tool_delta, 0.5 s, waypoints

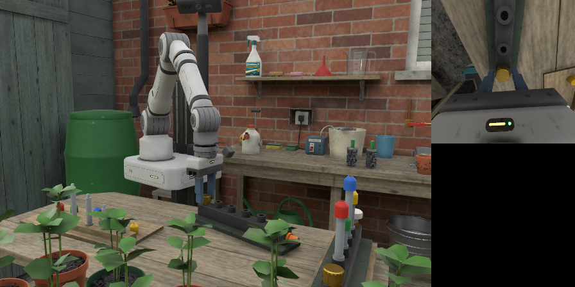R -28 304 978, 0 100 1, -61 1 -79, 39. Camera 373, 0 15 99, 100 -1 0

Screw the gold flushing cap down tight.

R500500500500500377500
